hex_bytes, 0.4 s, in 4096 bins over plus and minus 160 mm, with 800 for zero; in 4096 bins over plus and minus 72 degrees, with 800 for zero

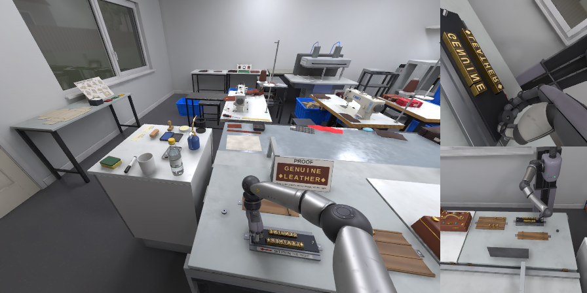R 139 631 310, 0 100 1, 9 1 -100, 18, tips 13 23 104, 20 52 105, 5 54 105, -9 36 47. Base. Camera 670, 0 57 82, 100 0 0

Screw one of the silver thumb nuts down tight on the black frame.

80080E8017F980AD86F667FC8107F6800800800800800800800800800800800800
